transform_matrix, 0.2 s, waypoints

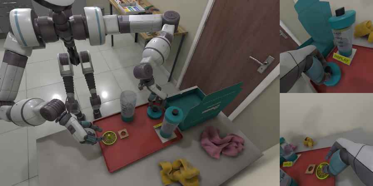R 716 89 78, 1 77 -64, 100 -1 1, 12, tips 21 36 154, 23 81 155, 9 54 93. L 627 447 64, 15 -10 -98, -45 -89 2, 12, tips 21 -34 153, 23 -78 155, 8 -55 79. Base. Camera 1112 94 824, -61 29 -74, 33 94 9
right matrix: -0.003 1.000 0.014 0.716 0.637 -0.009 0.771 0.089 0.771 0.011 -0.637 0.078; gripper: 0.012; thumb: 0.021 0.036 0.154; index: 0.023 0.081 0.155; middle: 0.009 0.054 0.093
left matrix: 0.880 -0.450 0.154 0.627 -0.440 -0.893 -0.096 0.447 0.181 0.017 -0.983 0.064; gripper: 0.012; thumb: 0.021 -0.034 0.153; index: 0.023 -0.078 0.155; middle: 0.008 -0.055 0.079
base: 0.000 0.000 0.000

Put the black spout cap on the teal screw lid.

right matrix: -0.003 1.000 0.014 0.716 0.637 -0.009 0.771 0.089 0.771 0.011 -0.636 0.078; gripper: 0.011
left matrix: 0.879 -0.450 0.155 0.627 -0.440 -0.893 -0.096 0.447 0.182 0.016 -0.983 0.060; gripper: 0.000; thumb: 0.023 -0.050 0.149; index: 0.025 -0.063 0.150
